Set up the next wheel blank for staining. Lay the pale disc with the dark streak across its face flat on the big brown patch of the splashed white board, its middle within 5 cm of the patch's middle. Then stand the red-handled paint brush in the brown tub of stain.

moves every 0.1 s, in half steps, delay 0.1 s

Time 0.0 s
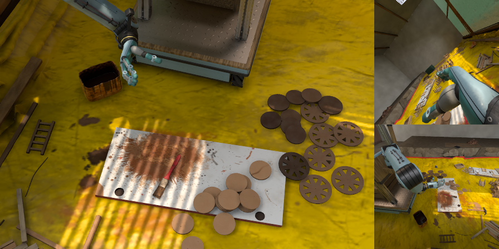C556 R472821524576506435436484425096t515488623i521606624m504606625r487607622l472604602e394750575

hold
Rm500498500
Ri498500500m500481499r500489501l500498501
Ri496500500m500456485r500458494l502476507
Ri495500500m502446462r502437467l506446496
Rm502461457r503452448l507440467
Ri498500500m502484471l504464455
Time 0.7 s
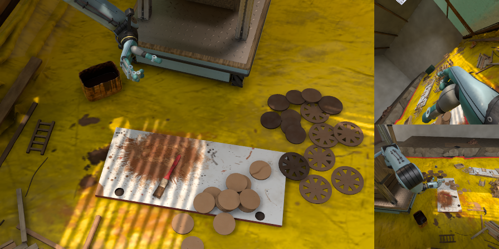C556 R472821524576506435436485425075t515488623i516605624m505551598r489548600l476560604e394750575

Rl501491467
Rm500499494l500501488
Ri500499500m500500495r500500495l501501494
R513510493501496506500t500503501i500497501
R534526484502492514500t500508502i500493502
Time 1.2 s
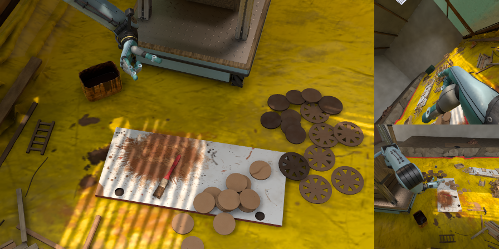C556 R472821524576506435436484424071t515488623i515604624m506543575r490540568l479539561e394750575

R560546473505486527500t500503501i500498501
R579560465506482535500
R589570460507478539500
R596572457509478541500
R598574457509478543500
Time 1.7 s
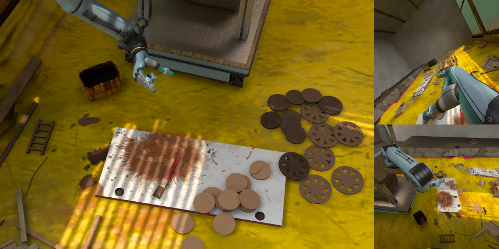C556 R484831519579522443448476418066t515491624i515602625m506543574r490540566l479539560e400754563

R600574457509478543500
R598574457509476543500
R600574456509476543500
R600574456509476543500
R602574456509478543500
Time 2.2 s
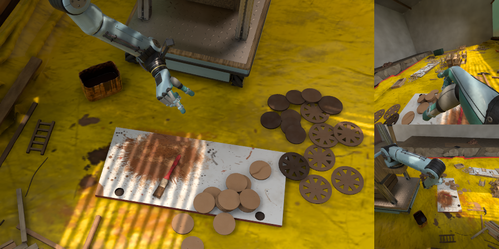C556 R504848510576550459471469409066t515491624i515602625m506543574r490540566l479539560e417758541

R600574456507478543500
R602574458507478543500
R602574458507478543500
R602574456509478543500
R602574456509478543500
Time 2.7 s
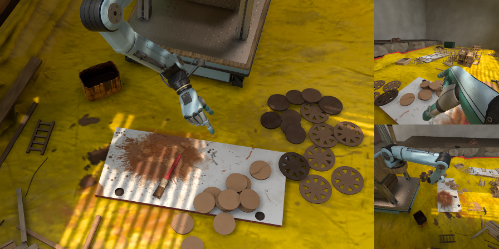C556 R526865501562574474497469405066t515491624i515602625m506543574r490540566l479539560e443759523

R602572456509478545500
R604574458509476545500
R604574456507476543500
R604576458507478543500
R602576458507478543500
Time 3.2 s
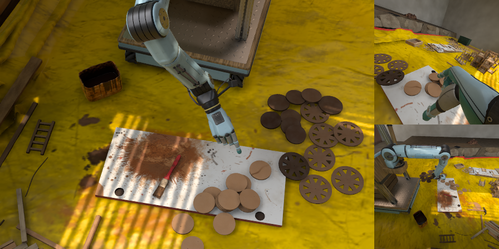C556 R549884491536593489525479405066t515491624i515602625m506543574r490540566l479539560e477758512

R602576458507478543500
R600574457507478543500
R593566463508480537500
R578554469506484533500
R555538478503488523500
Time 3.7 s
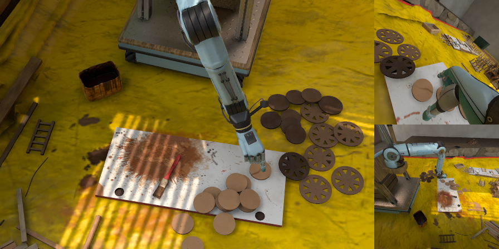C556 R568900483508600498544495410066t515491624i515602625m506543574r490540566l479539560e514761514

R532522488
R511508495499498506500
hold
hold
R500500500
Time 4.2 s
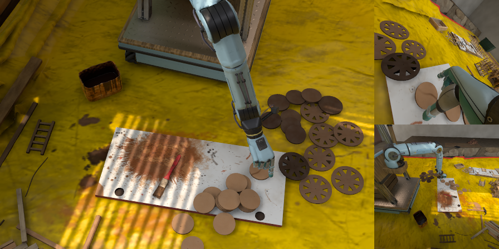C556 R574904481500600500547500412066t515491624i515602625m506543574r490540566l479539560e528763518

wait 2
R500530500
R500558500
R500574500
R500564500
R500542500
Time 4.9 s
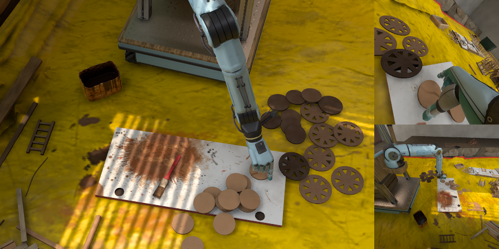C556 R574911481500600500547500412066t515491624i515602625m506543574r490540566l479539560e529770519

hold
hold
hold
Rt500502501
Ri500501500
Rt500503500i500498500
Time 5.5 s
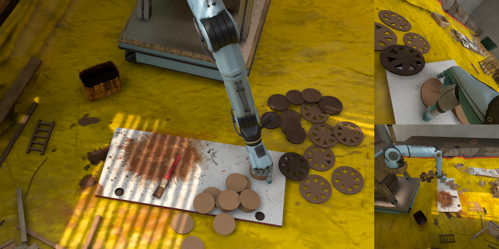C556 R574915481500600499547499412067t515490624i515602625m506543574r490540566l479539560e529775520

Rt500506501i500495501
Rt500508501i500492500
Ri500492500
Rt501509501i501495500
Rt501509501i501494501
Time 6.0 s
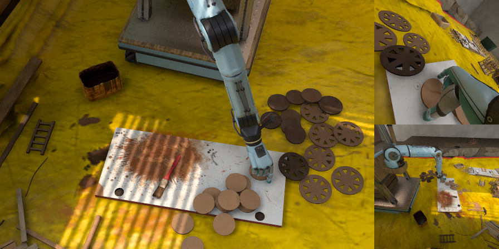C556 R574915481500600499547499412065t514491623i514599625m506543574r490540566l479539560e529775520

Rt501509501i501494501
Rt500505501i500495501
Rt501509502i501490502m500500498r500501498l500500499
Rt501511502i501488502m500500497r500500497l500500497
R498510504m500500497r500500497
Rm500500497r500500497l501500497
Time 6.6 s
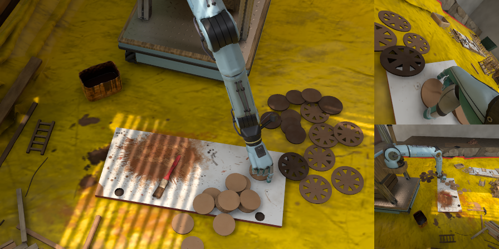C556 R574915481500600499547499412060t515495624i515596625m506543572r490540564l479539558e529775519

Rm500500497r500500497
Rm500500497r500500497l500501498
hold
Rm500500497r500501498l500501498
hold
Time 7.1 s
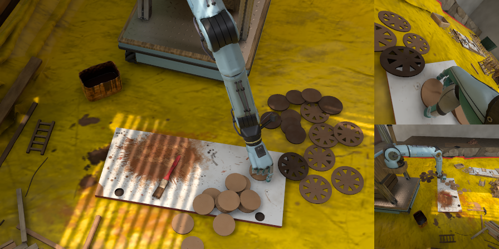C556 R574915480500600499547499412056t515497625i515593626m506544568r490540560l479540555e529774519

R497502506
R497486506m500501499r499501499l500501499
R491462505
R484436502
R455432505t500506500r500501499
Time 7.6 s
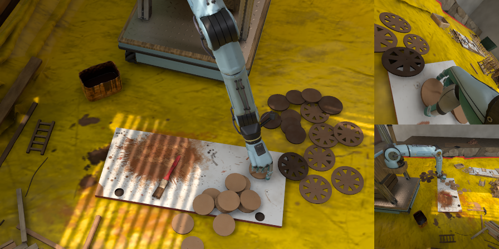C556 R573911481500600499547499412054t515499625i515592626m506544565r490541558l479541553e529772519

R420448513
R387472519
R375488521
R368498523
R366500522
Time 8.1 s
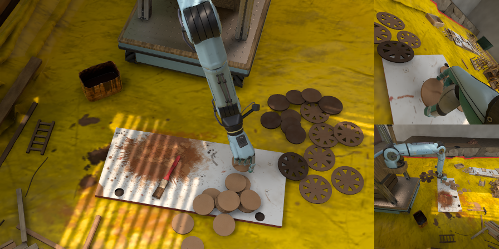C556 R554903484500600499547499412054t515500624i515592626m506544565r490542558l478541552e515760514

R366502522
R366502522e376498493
R368502525e379498498
R366502522
R368502523
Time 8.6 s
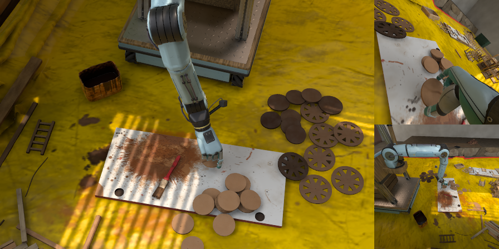C556 R526903489500600499547499412054t515500624i515592626m506544565r490542558l478541552e490759511

R366502522
R366500522
R366500522
R366504522
R370508523
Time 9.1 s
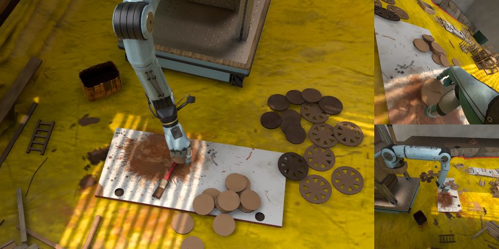C556 R500903493500600499547499412054t515500624i515592626m506544565r490542558l478541552e466759514

R391526519
R418548514
R453560508
R477558503
R494540501
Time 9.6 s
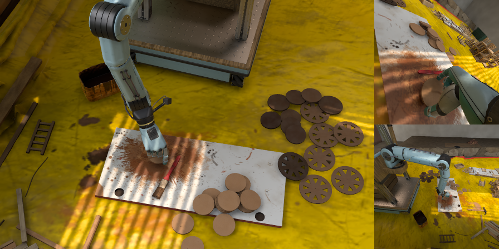C556 R478911497500600500547499412054t515500624i515592626m506544565r490542558l478541552e449765520

hold
hold
hold
R500502500
Ri500494500
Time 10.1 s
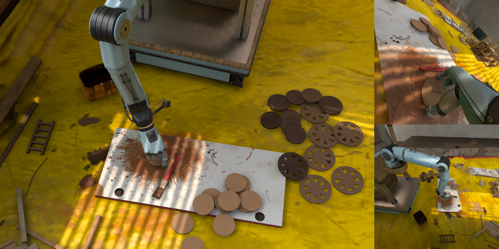C556 R478915497500600499547499412054t515500624i515592626m506544565r490542558l478541552e448769521

R500500500t500503500i500497500
Rt500499500i500501500
R500496500
R500494500t500499500i500501500
R500486500t500499500
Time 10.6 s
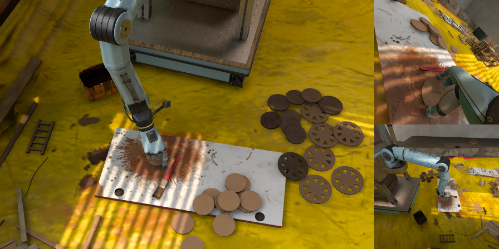C556 R478914497500600499547499412056t515498624i515594626m506544565r490542558l478541552e448769521

R500476500t500498500i500502500m500500501r500500501l500500501
R500460500t500494500i500507500m500499505r500498503l500498503
R502446498498496502500i500507500m500499507r500497504l500499503
R506442497496492503500i500504499m500500506r500498504
R513446493493488507500m500500504r500500502l500500502
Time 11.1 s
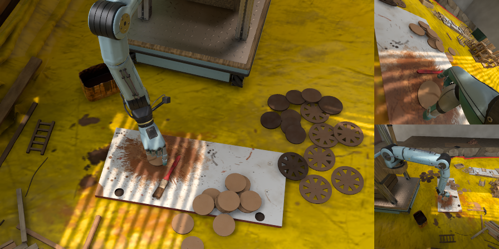C556 R478907497500600499548499412065t515492624i515601625m506543571r490540561l478540555e448763520

R513462495493490507500r500500502
R508480497495492505500r500500502l500500502
Rm500500501r500500502
Rr500500502l501500502
hold
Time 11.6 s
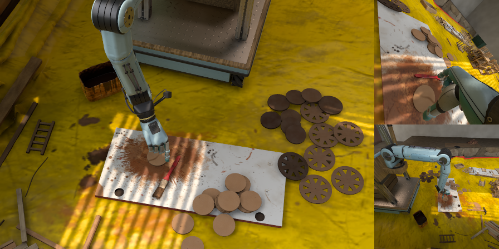C556 R479901496496600495553498415066t515492624i515601625m506543574r490539565l478540558e452756519

Rr500501501
R502500498498498502500t500502500i500495500l500499501
R511496495493492505500t500506500i500492500
R519494492489484511500t500509500i500490500
R527492489484474518500t500510500i500490500
R530492487479470522500t500510500i500490501
R534494486477466523500t500510500i500490500
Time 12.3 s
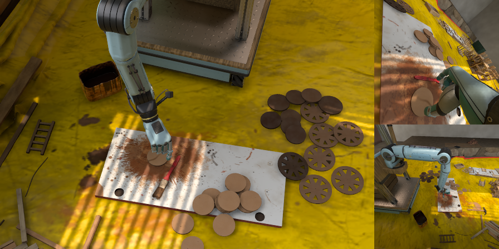C556 R481900494493599491558497419053t515500625i515591625m506543574r490540566l478539560e457755517

R534496484477466523500t500511500i500490500
R534500484477466523500t500510500i500489500
R534504484477466523500t500510500i500490500
R532510486477466523500t500509500i500495500
R532516486477468521500t500499500
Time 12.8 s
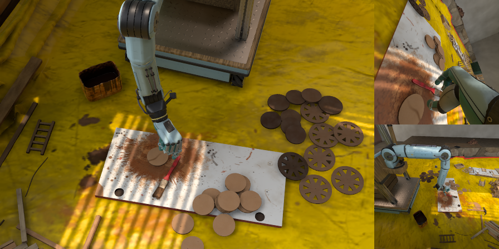C556 R488899490480593469578496438026t515517625i515573626m506543574r490540566l478539560e472756513

R525520489480472518500t500503499i500493499m500500499r500500499l501500499
R519520490484478514500t500501500i499498500m500500501r500500501l501500500
R511512493t500501500m500500501r500500501
R506506497t500505499i500496499m500500499r500500499l500500499
Rt500502500i500501500m500501500r500500499l499500500
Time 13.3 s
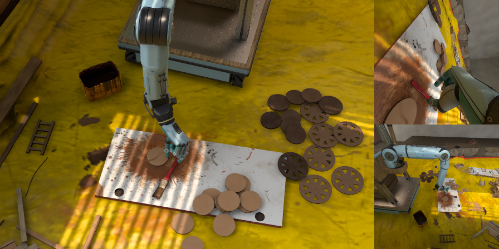C556 R493902487476585453589500455020t515521624i515569625m506543574r490540566l479539560e482762512

Rt500502500i500498500l499500500
Ri500502501m500500501r500500501l500500501
Ri500501500
Rl501500500
hold
R500516502
R500534502
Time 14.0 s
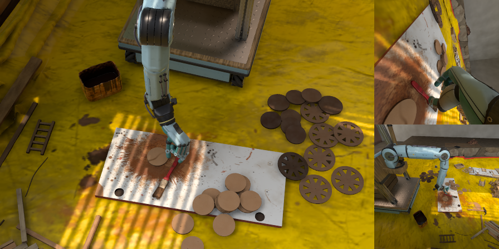C556 R494902487476585453589500455017t515524624i515569625m506543574r490540566l479539560e482763512

R500552502
R500556500
R500554502
R500544502
R500530502
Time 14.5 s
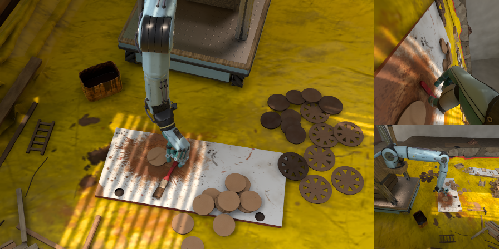C556 R494912487476585453589500455017t515524624i515569625m506543574r490540566l479539560e482772512

hold
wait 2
Rt501502500i500499500
Rt501504500i500496500
hold
Rt502505500i501496500
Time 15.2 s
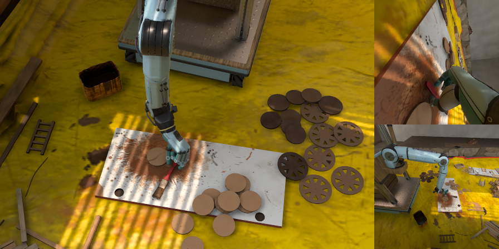C556 R494915487476585452589500455016t514525624i515568625m506543574r490540566l479539560e482775513

Rt501504500i500495500
Rt501504500
Rt501504500i501494500
Rt501504500i501493499
Rt501504500i501492499
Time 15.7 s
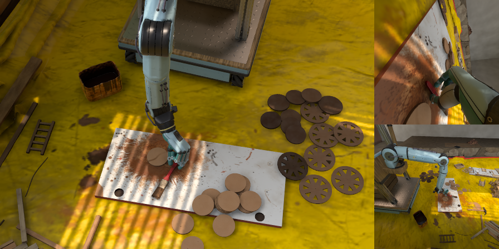C556 R494914487477585452589499455009t514531624i515566626m506543574r490540566l479539560e482775513

Rt501504500i501492499
Rt501504500
Rt500504500i501492499
Rt500504500i501491499
Rt501506498i502490497m500500499r500500499
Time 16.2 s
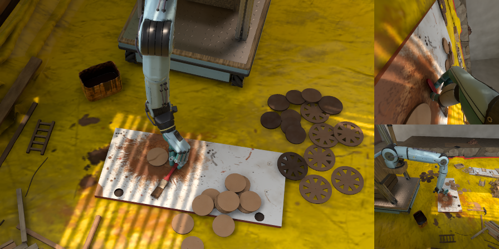C556 R494914487477585452589499455004t515535624i515564626m506543574r490540566l479539560e482775513

Rt502515494i503481493m500500497r500500497l500500498
Rt503524489i505473488
Ri505473488m500500497r500500497l501500497
Rt503523490i505472488m500500497r500500497
Rm500500497r500500497l501501497
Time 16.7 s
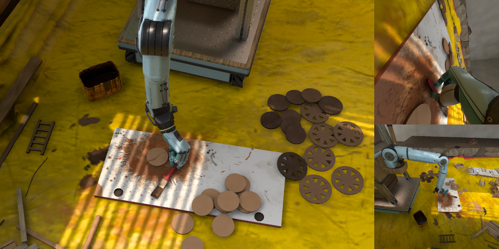C556 R494914487477585452589499455000t515538624i515561626m506544571r490540563l479539557e482775513

Rm500500497r500500497
Rm500500497r500500497l500500498
Rm500500497r500501497l500500498
hold
Rm500500497l500501498
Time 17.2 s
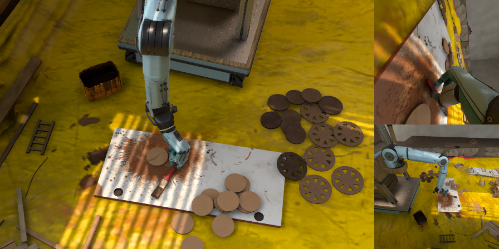C556 R494914487477585452589499455000t515537624i516561626m506544567r491540559l479540554e482775513

Rr499501499
R498492504
R498472504m500501499r499501499l500501499
R493444509504498502500
R486418516505494505500t503518493i503478491m500501499r500501499
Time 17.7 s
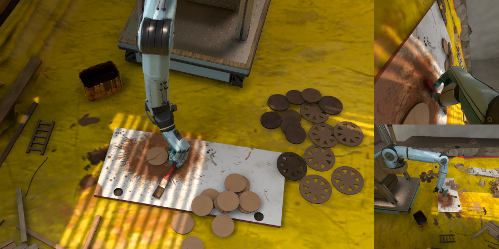C556 R494912488476585453589500455000t515537624i517561626m507544563r490542557l478541551e482773513

R469408539511486507500t502511496i501486495r500501499e487392494
R453406559517480510500t502510497r500501499
R438416579523476513500t504513496i499484494
R431426590526472515500t504517494i501482493
R426436596530470516500t504520493i503481493
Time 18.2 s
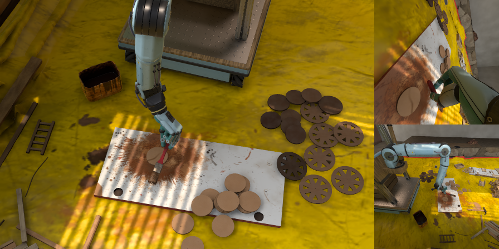C556 R487895496476587457593508464002t515535624i516560626m507545562r490543556l478542551e480753512

R424440598530470516500t503523491i504479492
R422444599530470518500t503525490i504476490
R421446601530468518500t503525489i503475489
R421450601530468518500t504525489i501474488
R421452601532468518500t507524489
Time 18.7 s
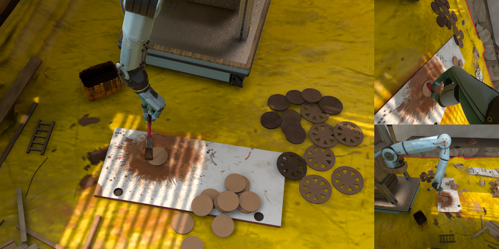C556 R469881520473592472596526492000t513537624i519560626m507545562r490543556l478542551e476736514

R421454603532468518500
R421456603532468518500
R421458605532468518500t509524490e505472507
R421460605532468518500e512486503
R419462603532466518500
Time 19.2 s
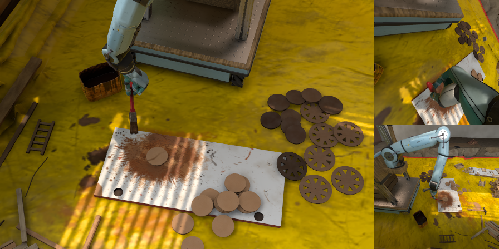C556 R454872540467593484592536518001t514537624i519560626m507545562r490543556l478542551e474726517

R419464605532466518500
R419468605532466518500
R421470607532468518500
R421470605532468520500
R421472605532468520500
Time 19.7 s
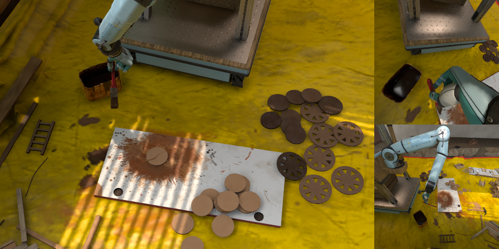C556 R437865562458591496579539548001t518536624i518560626m507545562r490543556l478542551e476727517

R421474607532466520500
R421478607532466518500
R421480605532468518500e477554491
R425484602530468518500
R433486591526472515500e474562495
